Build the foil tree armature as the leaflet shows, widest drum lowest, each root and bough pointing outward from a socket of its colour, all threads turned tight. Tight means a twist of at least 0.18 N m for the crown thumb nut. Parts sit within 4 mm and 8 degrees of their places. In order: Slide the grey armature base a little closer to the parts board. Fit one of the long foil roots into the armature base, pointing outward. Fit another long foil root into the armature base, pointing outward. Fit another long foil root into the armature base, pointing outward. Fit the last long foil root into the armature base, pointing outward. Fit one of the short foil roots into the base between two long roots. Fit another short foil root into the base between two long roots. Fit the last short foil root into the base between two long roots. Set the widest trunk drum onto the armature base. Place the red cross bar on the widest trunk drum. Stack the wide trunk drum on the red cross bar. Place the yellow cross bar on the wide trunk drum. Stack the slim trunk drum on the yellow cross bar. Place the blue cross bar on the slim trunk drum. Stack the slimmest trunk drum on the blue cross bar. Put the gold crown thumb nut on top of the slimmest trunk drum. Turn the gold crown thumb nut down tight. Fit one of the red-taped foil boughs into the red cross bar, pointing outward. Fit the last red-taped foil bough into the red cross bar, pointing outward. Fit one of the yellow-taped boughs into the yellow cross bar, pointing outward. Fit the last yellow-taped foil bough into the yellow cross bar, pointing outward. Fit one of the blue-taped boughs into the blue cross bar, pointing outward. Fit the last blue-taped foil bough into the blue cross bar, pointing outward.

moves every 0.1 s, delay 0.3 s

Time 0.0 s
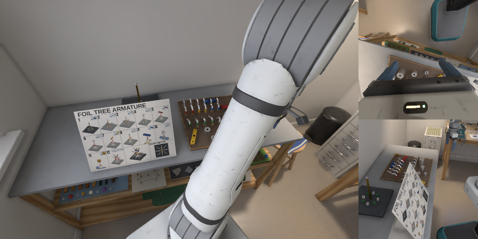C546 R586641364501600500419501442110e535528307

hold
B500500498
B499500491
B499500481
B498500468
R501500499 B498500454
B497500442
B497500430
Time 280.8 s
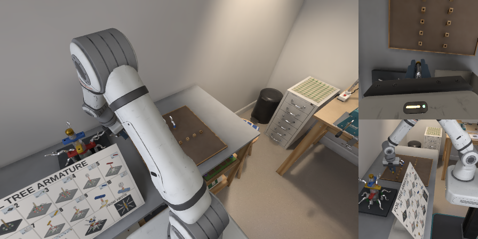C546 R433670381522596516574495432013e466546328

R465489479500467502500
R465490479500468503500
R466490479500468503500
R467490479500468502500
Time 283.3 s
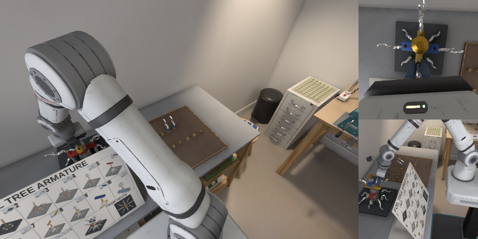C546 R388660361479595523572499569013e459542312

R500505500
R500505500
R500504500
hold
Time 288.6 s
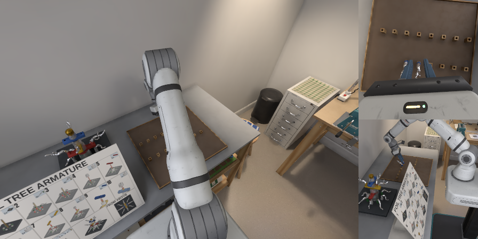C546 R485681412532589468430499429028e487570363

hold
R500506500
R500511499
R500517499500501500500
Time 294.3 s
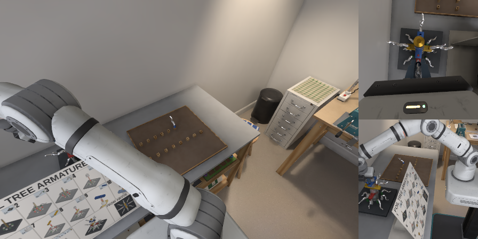C546 R372647361529591529570500429013e436563311

hold
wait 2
R504500504
R509501508
R511502509
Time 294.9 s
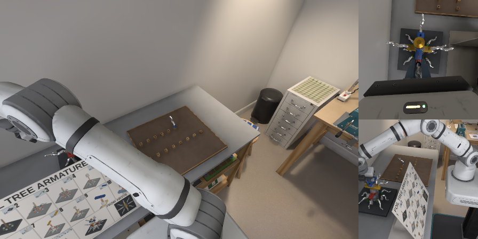C546 R372648362529592528570500429013e437563311

R508502507501501500500
R505502505
R503503503
R502503501
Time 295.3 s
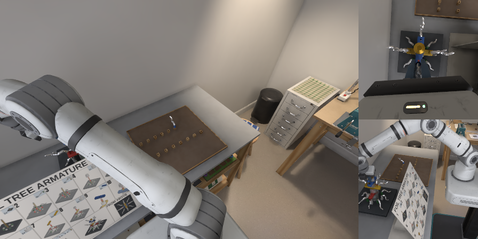C546 R375648364529592528570500429013e438562312

R501504500
R500505500
R500505500
R500505500
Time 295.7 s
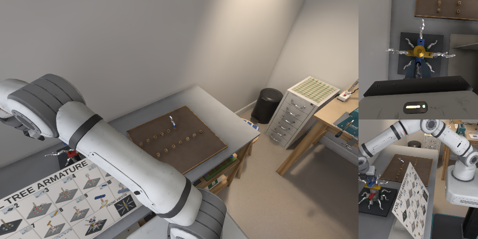C546 R377649365529591529569501428013e439561313

R500504500
R500503500
hold
hold
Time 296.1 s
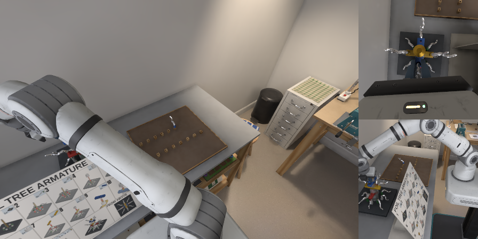C546 R376652366529591529569501428013e438562314

R500502500
R500504500
R500505500
R500504500500500500512
hold
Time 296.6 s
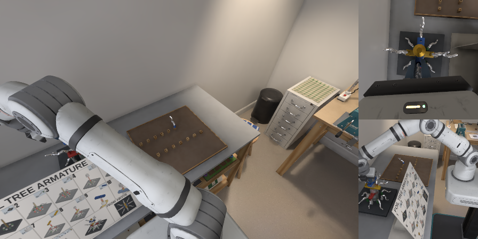C546 R376652366529591529569501428013e438563314

hold
hold
R500498500
R499492498
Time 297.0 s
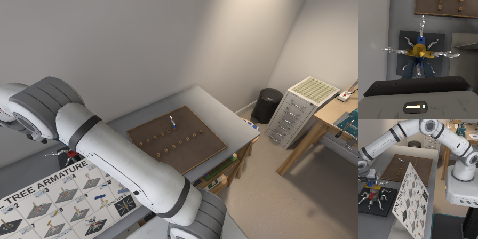C546 R376654365529591529569501428025e437563314

R497484497
R497478495500502500500
R499475496500504500500
R505473499500508501500
R513472503500511501500
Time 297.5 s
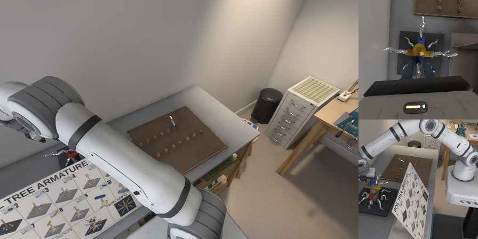C546 R376651365529591529569501428025e438562313

R524477510500515500500
R533485516499516499500
R542496522498518498500
R549504525498518497500
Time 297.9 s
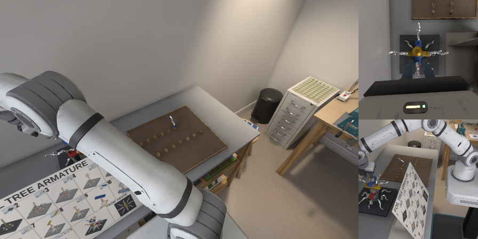C546 R378641364531592526562502421025e441559313

R552511526498519497500
R551514526498518497503
R551515525498517497500
R551516525498517497500
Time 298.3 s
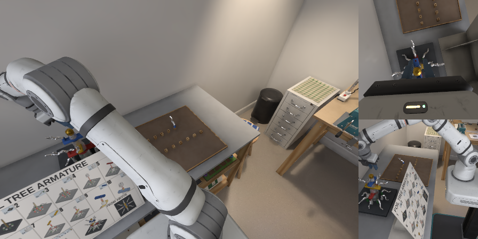C546 R393638373538591516541499409025e447555319

R551516524498517498500
R551517524499517498500
R550517524499516498500
R550518523499516498500
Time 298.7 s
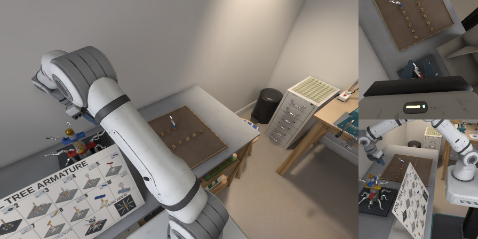C546 R414644383544590503518495402028e455554327

R551518522499516498500
R551517522500516498500
R551517522501515498500
R551518521501515499500
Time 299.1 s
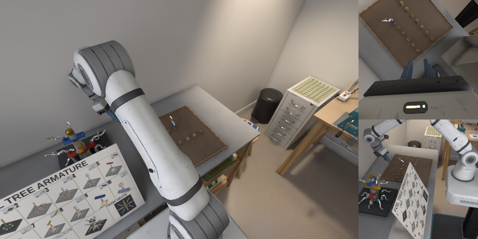C546 R432650392545589493497493400028e462555337

R551518520501516499500
R550518521501516499500
R551519520502516499500
R551520520502516499500
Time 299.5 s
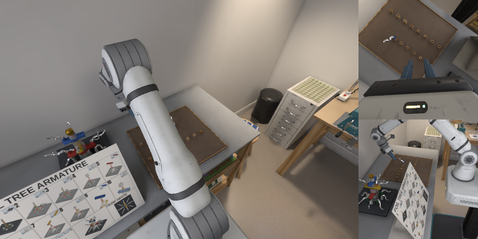C546 R452657401544588483475493403028e471557346

R550521519503516499500
R547524519503516499500
R540527516502516499500
R531528513502516500500
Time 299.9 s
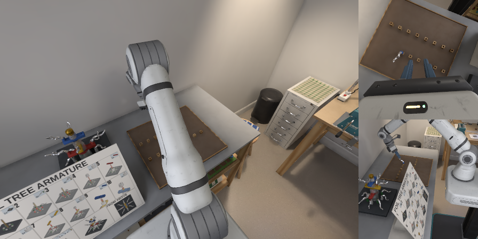C546 R476666410539588473451495413028e481561355

R518526508502512500500
R507521504502507500500
R501512501501503500500
R500505500
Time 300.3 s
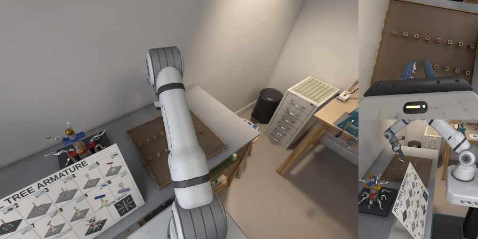C546 R492677417533589468433498426028e491569364

hold
hold
hold
R500505500
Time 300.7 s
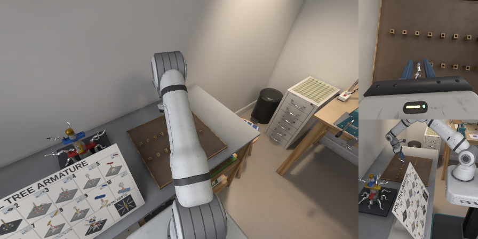C546 R494683418531589467428499431028e492573366

R500511499
R500517499
R500519500
R500518500
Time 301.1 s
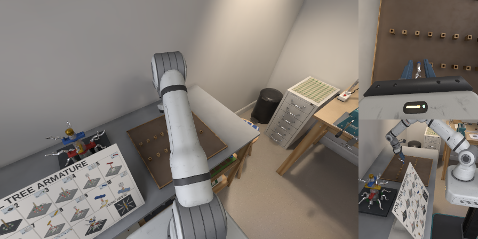C546 R494684418531589467428499431028e492573367

R500514500
R500508500
R500504500
hold
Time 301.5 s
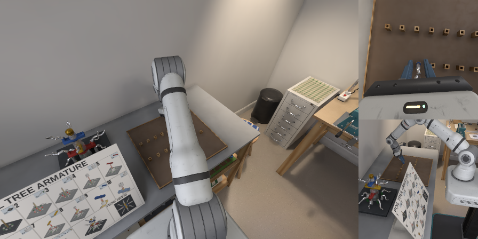C546 R494691418531589467428499431028e492577369

hold
R500500500500500500484
hold
hold
hold
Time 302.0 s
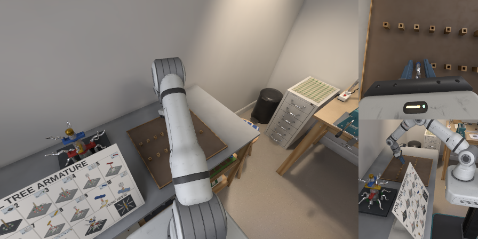C546 R494693418531589467428499431028e491579369

hold
hold
hold
hold
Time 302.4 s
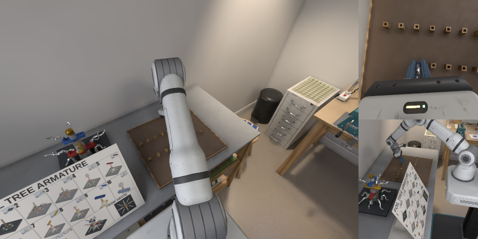C546 R494693418531589467428499431013e491579369

R500497500
R500493500
R500490500
R500488500
R500485500
R499481500500502500500
R494481498501507500500
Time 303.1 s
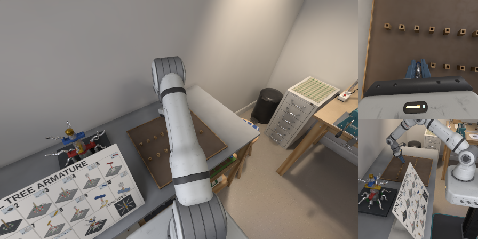C546 R494691418531589467428499431013e492578369

R488483496501512500500
R476483491501516500500
R466480487501519500500
R457479483501521500500
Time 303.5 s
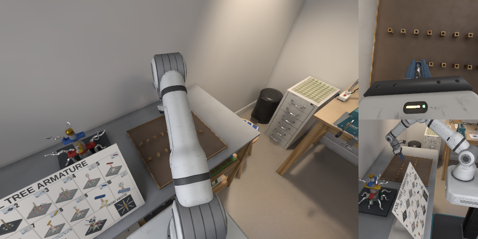C546 R493684418530589466426499433013e492574367

R454479482501521500500
R451480481501521500500
R450480480501520500500
R449480480501520500500
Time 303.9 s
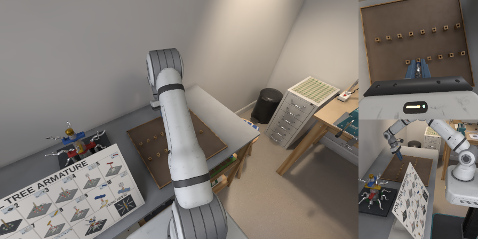C546 R483678414522590462413500451013e489569363

R448479481500521500500
R448479481500521501500
R448479481500521501500
R448480480501520500500
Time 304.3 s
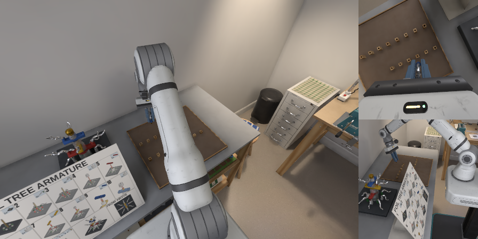C546 R461668405509591459402501480013e483563357

R448479480501520500500
R448480480501521500500
R448479481500521501500
R449481481500521501500
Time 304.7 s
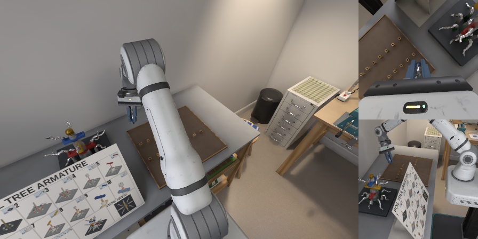C546 R440660397497591459400501509013e477558350

R449481481500520501500
R451483480500520500500
R453485481500521500500
R459490483500520501500
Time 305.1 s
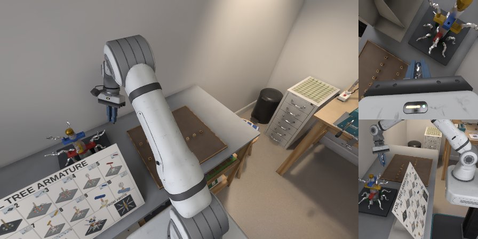C546 R419652389485591462407501537013e472554343

R466495484500519501500
R476501486500514500500
R484505489500508500500
R493506494
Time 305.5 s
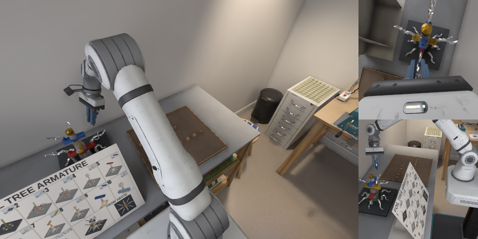C546 R400646381475591468421500562013e467551336

hold
hold
hold
hold
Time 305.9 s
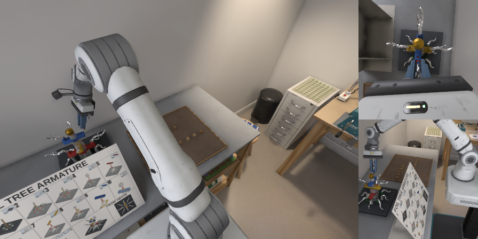C546 R392648377471591471430500572013e465550333

R497500497501500500500
R493501493
R492502491
R494503492
R496503495
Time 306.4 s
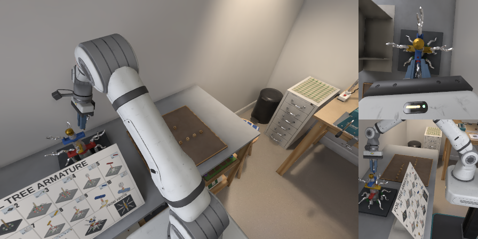C546 R392648376471591472430500572013e464550332

R497503497
R499504499
R500505500
R501505500
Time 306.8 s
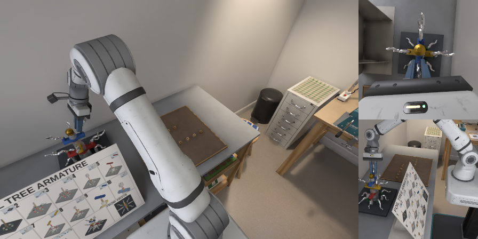C546 R389649373471592472430500572013e463550331

R500504500
R500504500
R500504500
hold
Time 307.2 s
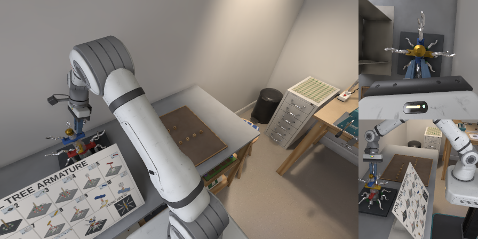C546 R389651373471592472430500572013e462551332

hold
hold
R500503500
R500505500
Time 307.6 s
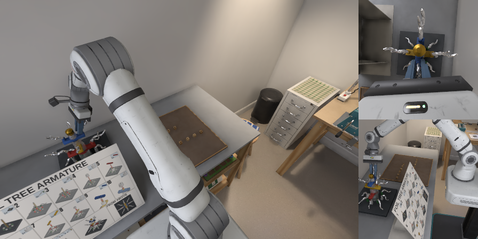C546 R389652373471592472430500572013e462551332

R500505500
R500503500501500501512
R500502500
R500501500500500500500
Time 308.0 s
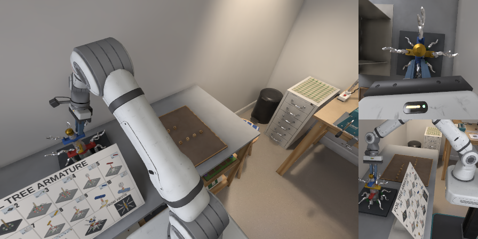C546 R389653373471592472430500572013e462552332

hold
R501498500
R502492501
R503485502
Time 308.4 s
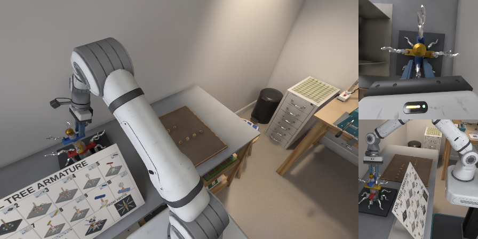C546 R389654373470591473430499572025e462552333

R503480503
R503477503501500501535
R502472502501499502500
R501469502502499502500
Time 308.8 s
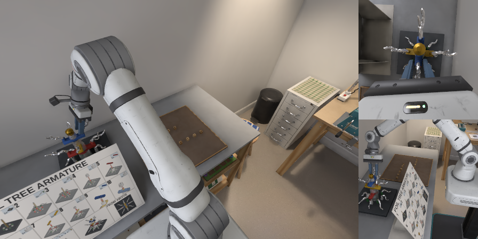C546 R390651374471592473430499572025e463551332

R502470504502499502500
R507475508501499502500
R517480517501499501500
R527485525
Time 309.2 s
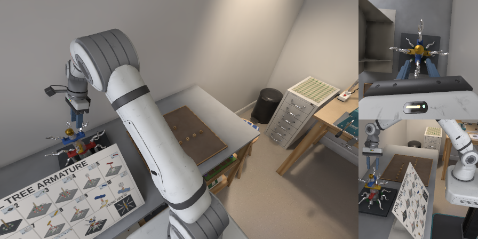C546 R390639375469591474430496571047e466547329

R536489526499501498500
R540491524498501498500
R535494517498501498500
R527497511498501498500
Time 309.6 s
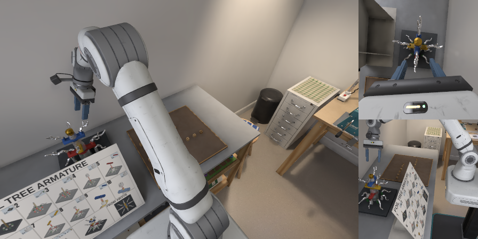C546 R398632382468591475429494570060e471544330

R514499505
R505500502
hold
hold
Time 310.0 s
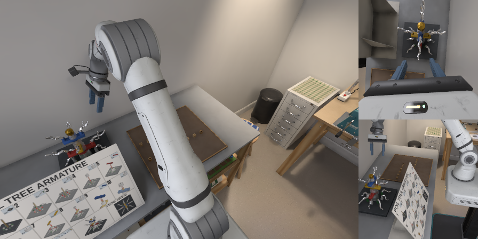C546 R411630389470591473430499572060e477543332

hold
hold
hold
hold
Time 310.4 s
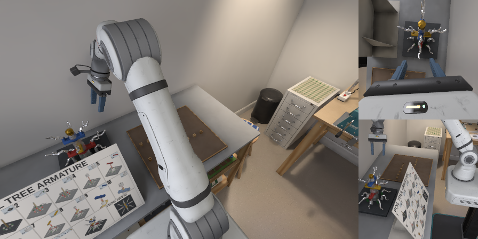C546 R412630389470591473430499572060e477543333

hold
hold
hold
hold
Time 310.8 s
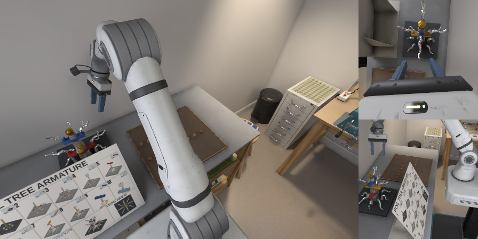C546 R412630389470592473430499572060e477543333

done
